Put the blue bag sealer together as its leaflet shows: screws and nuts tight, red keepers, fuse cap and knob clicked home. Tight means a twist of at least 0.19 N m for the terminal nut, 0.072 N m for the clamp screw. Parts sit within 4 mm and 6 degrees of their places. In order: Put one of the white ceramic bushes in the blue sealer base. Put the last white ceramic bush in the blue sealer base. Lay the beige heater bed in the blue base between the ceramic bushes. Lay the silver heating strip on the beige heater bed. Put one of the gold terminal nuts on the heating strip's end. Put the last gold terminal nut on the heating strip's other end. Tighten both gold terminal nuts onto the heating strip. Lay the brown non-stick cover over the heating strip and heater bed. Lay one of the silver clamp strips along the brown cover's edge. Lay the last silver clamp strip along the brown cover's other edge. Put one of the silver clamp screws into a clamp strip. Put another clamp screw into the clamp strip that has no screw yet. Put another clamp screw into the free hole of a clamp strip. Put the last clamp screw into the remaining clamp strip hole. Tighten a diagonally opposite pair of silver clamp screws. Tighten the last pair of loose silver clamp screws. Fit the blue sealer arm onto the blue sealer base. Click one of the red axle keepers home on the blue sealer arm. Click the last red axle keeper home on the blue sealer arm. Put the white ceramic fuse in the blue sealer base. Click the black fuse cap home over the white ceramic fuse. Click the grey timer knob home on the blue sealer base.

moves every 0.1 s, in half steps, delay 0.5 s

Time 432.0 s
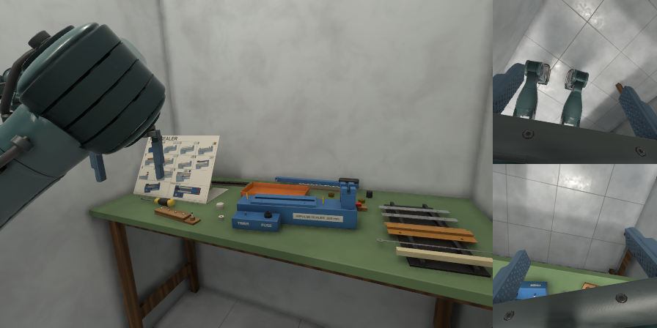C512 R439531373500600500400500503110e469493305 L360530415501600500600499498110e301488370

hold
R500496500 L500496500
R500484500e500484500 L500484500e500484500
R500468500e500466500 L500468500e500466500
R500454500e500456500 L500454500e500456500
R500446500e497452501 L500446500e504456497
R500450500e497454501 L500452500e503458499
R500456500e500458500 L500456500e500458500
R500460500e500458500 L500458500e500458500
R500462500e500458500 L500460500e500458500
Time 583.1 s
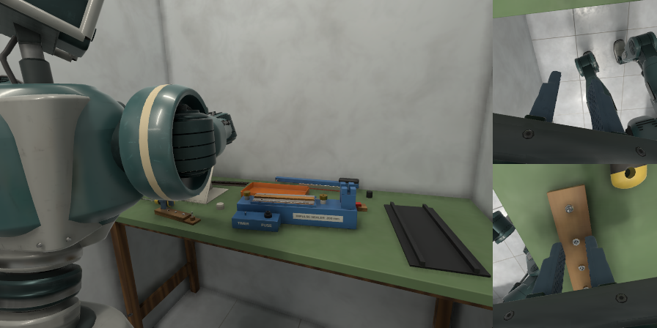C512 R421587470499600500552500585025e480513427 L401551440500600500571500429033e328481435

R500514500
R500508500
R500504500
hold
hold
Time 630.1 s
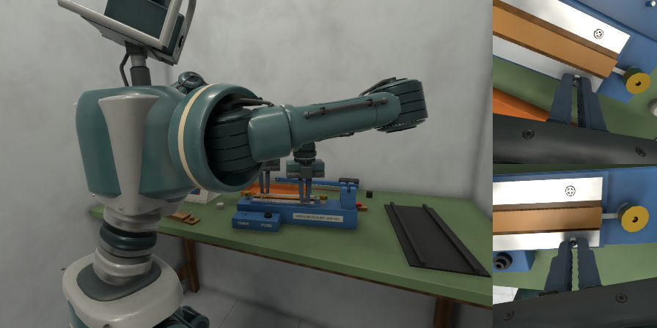C512 R541575437500600500598500480008e568502369 L513574462500600500402500520008e452479482

L504502497499522497500
hold
hold
R502500496500450500504 L502502501500450500504
R505500496500400500500 L499502502500400500500e505474487
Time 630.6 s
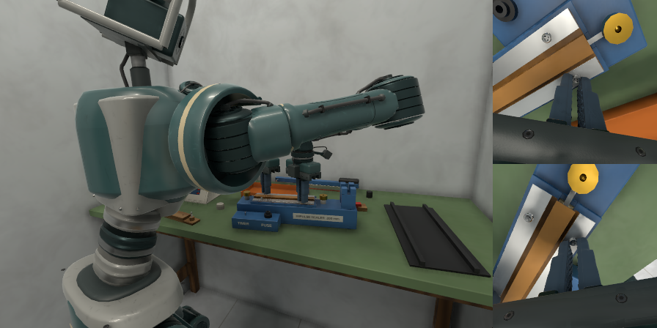C512 R540575438500600500542501409008e568500370 L513574462500600500457500590008e451486486

R506500494500382500500 L496500503500380500500
R505500496500382500500 L494498503500380500500
R505500498500380500500 L492500502500382500500
R507500499500380500500e500502500 L493500501502382501500
R506500501500382500500 L494500499502380501500
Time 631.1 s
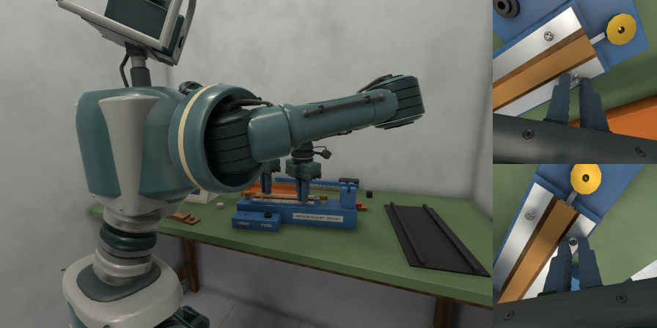C512 R540575438500600501560501420012e568500370 L514574462500600500440500580012e451486486

R505500503500390500500 L495500497500388500500
R504500500500430500500 L496500500500430500500
R502500501500474500500
R500500500 L500500500500496500500
hold
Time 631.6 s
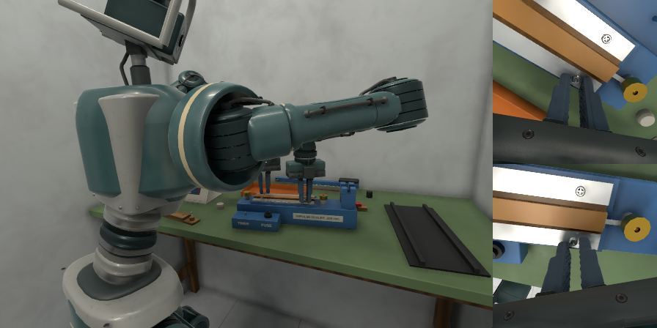C512 R542575437500600500598500518012e568502369 L512574462500600500402500482012e452478481

hold
R498500499500550500494e498494504 L504500502500550500494
R496500500500600500500 L505500503500600500500
R491500500500618500500 L505500503500618500500
R493500501500618500500 L506500501500620500500
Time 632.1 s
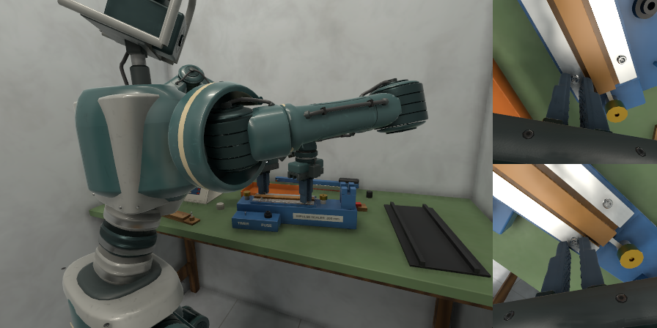C512 R542575437500600500582500557012e569502369 L511574462500600500418500442012e453474478

R495500502500618500497e497492505 L507500499500620500500e496526516
R494500503500620500500 L508500498498618499497
R495500504500620500500 L506500497498618499500
R497500505500610500500 L506500497498610499500
R498500504500570500500 L506500497501570498500
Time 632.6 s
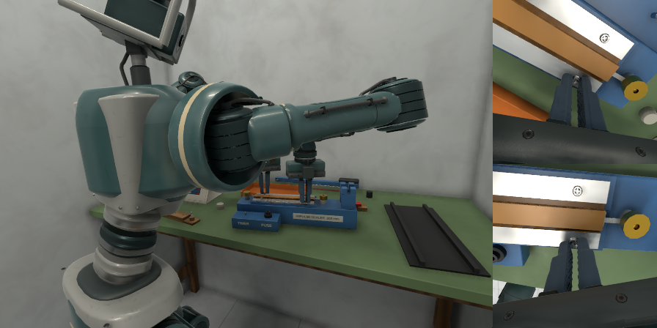C512 R542575437500600500600500491008e568502369 L512574462500600500400500508008e452479482

R502500501500526500500 L505500498501526498500
hold
hold
R504500497500450500504e500492496 L502500501499450497504
R505500496500402500500 L500500504499400497500e502474488
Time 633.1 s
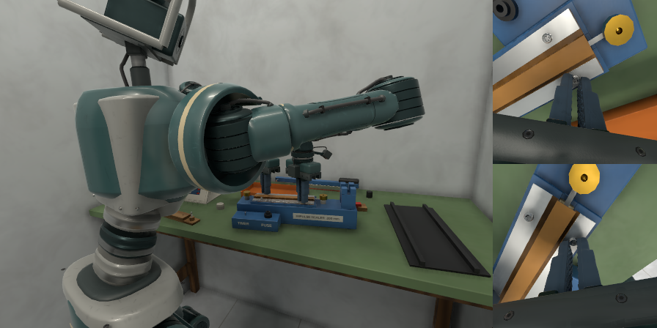C512 R540575438500600500543500410008e568501370 L513574461500600500457500590008e451487486

R503500495500382500500 L498500504500380500500
R505500496500380500500 L495500502500380500500
R505500498500380500500 L492500502500380500500
R507500499500382500500 L493500501502380501500
R506500501500382500500e500502500 L496500500502380501500
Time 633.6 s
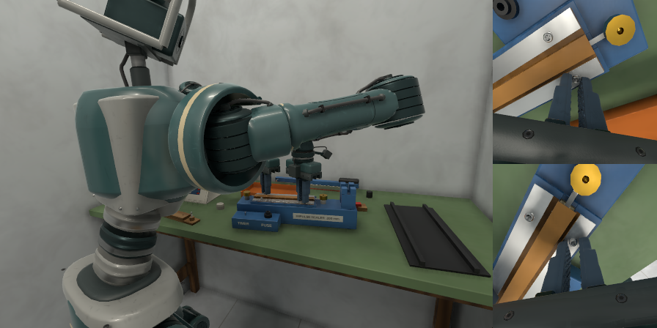C512 R541575438500600500560501420012e568500370 L514574462501600500440501580012e451487486

R506500501500388500500 L495500497500390500500
R504500502502430501500 L496500500500432500500
R500500500500476500500 L497500501500476500500
R500500500500496500500 L500500500500496500500
hold
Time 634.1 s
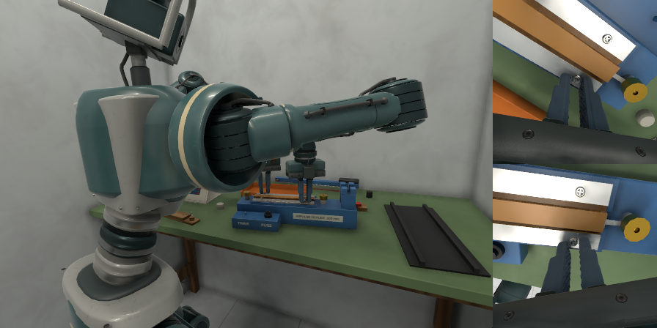C512 R542575437500600500598500517012e568502369 L512574462500600500402500481012e452479481

R500500500
R500500500500508500494 L502500501500508500494
R496502498500550500500 L504500502500550500500
R494502499500594500500e499494502 L505500503500594500500
R494502499500616500500 L506500501500614500500
R493502501500618500500 L507500499500618500500
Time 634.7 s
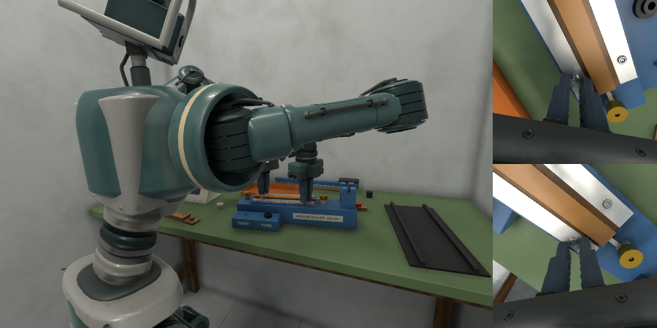C512 R543575437500600500582500557012e569502369 L511574462500600500418500443012e453475478

R495502502500618500497e498496508 L507500499498620499497
R494502503500620500500 L508500498498620499500
R495502504500620500500 L507498495498618499500
R497502505500610500500e496494507 L507498495500610500500e498518508
R498502504500570500500 L505498496501570498500e499508502
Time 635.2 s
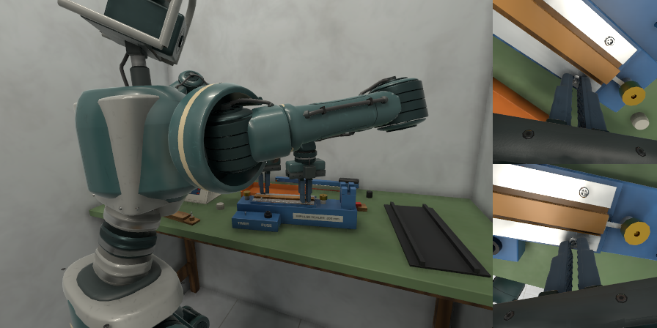C512 R542575437500600501600500502008e568502369 L512574462500600500400500497008e452479482

L504498497499526497500
hold
hold
R502502496500450500504 L502498501500450500504
R503502495500402500500 L500498504500400500500
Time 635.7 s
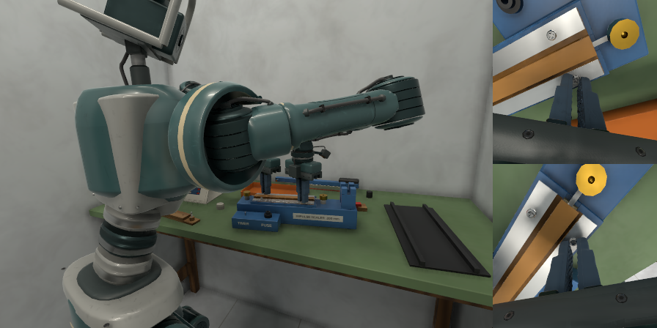C512 R540575438500600500556500417008e568500371 L513574462500600500443500582008e451487486

R505502496499382502500 L498500504500380500500e504470484
R506500497499380502500 L494500503500380500500
R505498498500380500500e502498492 L493500501500380500500
R505498498502382501500 L493500501500380500500
R506498501500380500500 L493500501502380501500
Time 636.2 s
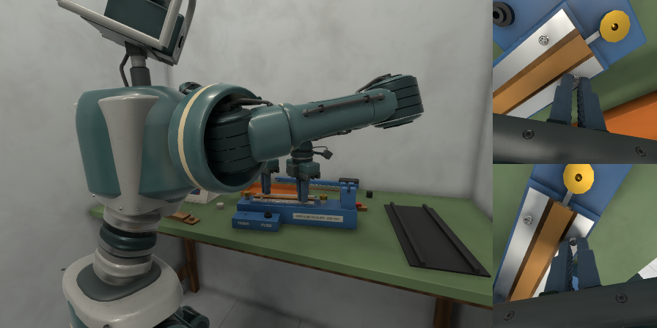C512 R540575438500600500550500414010e568500371 L514574462500600500449500586010e451486486

R506500501500388500500 L494500499502390501500
R504500502500430500500 L496500498500432500500
L498500499500474500500
R500500500500496500500
R500502500
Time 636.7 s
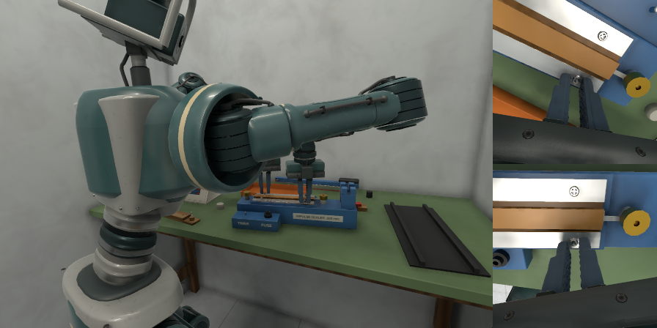C512 R542575437499600500600500506012e568501369 L512574462501600500400501492012e452479482

hold
hold
hold
R498498499500550500495e498492504 L502500501500550500494
R496498500500600500500 L506500501500600500500
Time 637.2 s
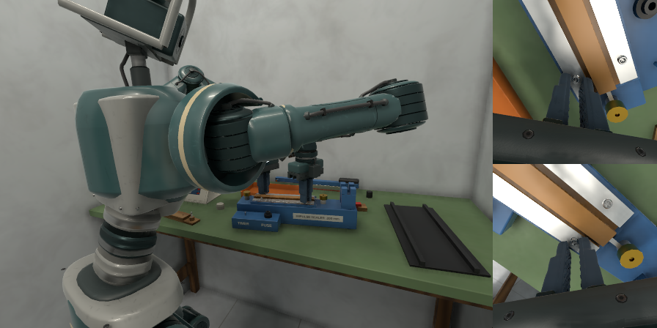C512 R542575437500600500583500556012e569503369 L511574462500600500418500442012e453475478

R493500501500618500500 L506500501500618500500
R493500501500618500497 L507500499498618499500
R494500503500618500497e498490504 L508500498498618499497
R494500503500620500500 L506500497498620499497
R495500504501620498500 L507500495500620500500e499522511
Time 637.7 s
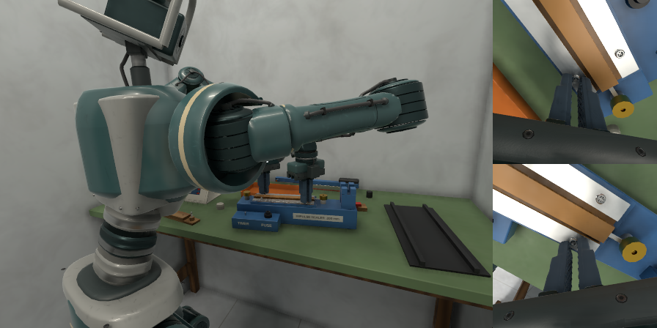C512 R542575437499600500594500534009e568502369 L512574462500600500406500465008e452476479

R497500505501610498500 L506500494500610500500e501516507
R498500504500570500500 L505500496498570499500
hold
hold
hold
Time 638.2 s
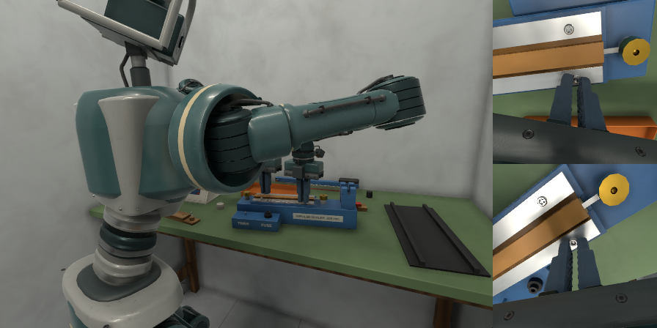C512 R540575437500600500572500431008e568501370 L513574462500600500427500568008e451485485

R504500497500450500504 L502500501501450498504
R505500496500402500500 L500500504501400498500
R505500496500382500500 L498500504501380498500
R506500497500382500500e501500494 L494500503500380500500e502470483
R507500499500382500500 L493500501500382500500
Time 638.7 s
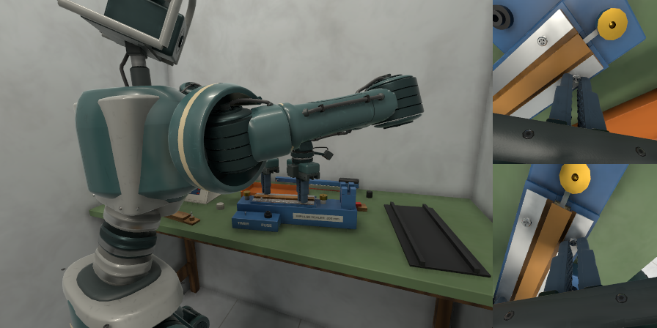C512 R540575438500600500538500408008e568500371 L514574461500600500461500592008e451487487

R507500499500380500500 L493500501500380500500
R507500499500380500500 L493500501500380500500
R506500501500388500500e500500500 L494500499500390500500
R502500501500430500500 L496500498500430500500
hold
